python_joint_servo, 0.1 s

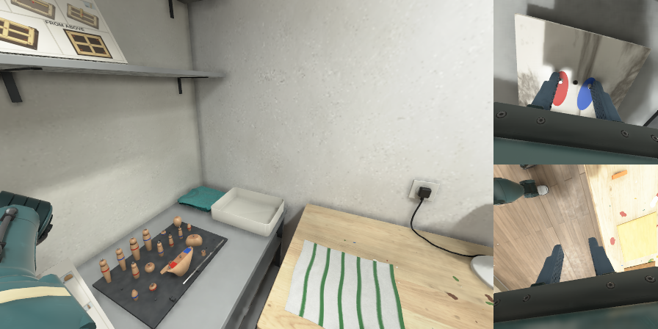R joints 129 64 -115 118 -70 92 -39, 379 -279 353, -1 0 -100, 100 0 -1, 40. L joints 88 72 141 56 -121 -51 -17, 40 749 44, 1 0 -100, 98 19 1, 50. Torso joints 479. Base. Head 32 21. Camera 108 51 646, 79 50 -37, 53 -84 0
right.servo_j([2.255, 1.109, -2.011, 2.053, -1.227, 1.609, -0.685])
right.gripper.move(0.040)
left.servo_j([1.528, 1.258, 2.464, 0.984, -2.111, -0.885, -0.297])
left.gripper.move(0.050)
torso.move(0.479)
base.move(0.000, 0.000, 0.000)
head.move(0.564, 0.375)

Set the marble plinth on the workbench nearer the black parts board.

right.servo_j([2.255, 1.118, -2.012, 2.053, -1.230, 1.609, -0.693])
left.servo_j([1.592, 1.235, 2.367, 1.026, -2.068, -0.900, -0.329])
left.gripper.move(0.040)
